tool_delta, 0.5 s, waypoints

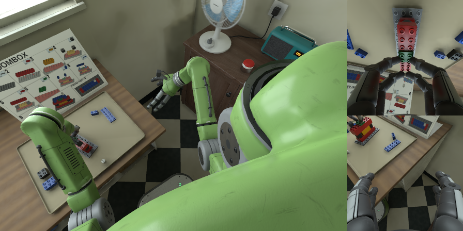R -89 622 434, -71 71 4, 6 0 100, 126, tips 18 -74 146, 18 74 147, -18 74 147, -18 -74 147. L -443 638 234, -34 92 20, -48 1 -88, 16, tips 18 16 146, 18 -16 146, -18 -8 144, -18 9 144. Base. Camera 1533, 0 89 46, 100 0 0

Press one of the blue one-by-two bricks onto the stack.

R500499499500500500500t499501501i500500500m500500500r500500500 L489509484504500509518t500509501i500491501m500483502r500516502 B500500500
